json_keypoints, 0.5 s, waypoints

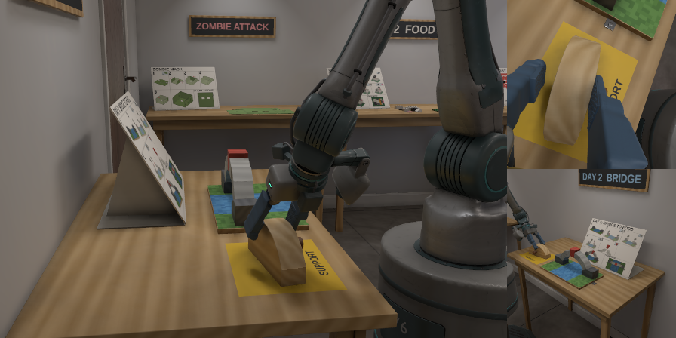R 338 -146 69, -12 -54 -83, -98 22 0, 60. Camera 851 572 385, -51 -83 -23, -85 52 1
{"arm": {"points": [352.2, -81.1, 169.6, 376.4, -154.4, 69.5, 298.8, -136.7, 69.4]}}

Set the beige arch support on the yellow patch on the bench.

{"arm": {"points": [350.8, -75.8, 175.6, 375.2, -149.1, 75.5, 297.1, -131.3, 75.4]}}
